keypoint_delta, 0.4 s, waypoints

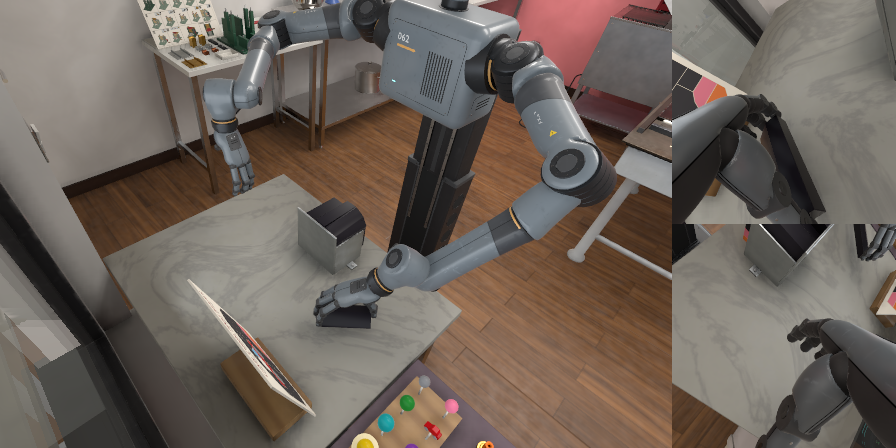R -258 651 890, -40 86 31, 60 50 -63, 96, tips 17 -24 117, 31 120 115, 6 122 116, -19 121 112. L 75 795 521, 0 100 -6, 100 0 -2, 96, tips 17 16 119, 30 -117 115, 6 -116 119, -19 -114 117. Base. Camera 854, 4 69 72, 100 -6 0

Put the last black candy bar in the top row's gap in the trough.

R500500499499501500500501502t500497498i500501500m500500500r500499501 L468509517490500469502500537t500483504i500508504m499510503r500500500 B500500500
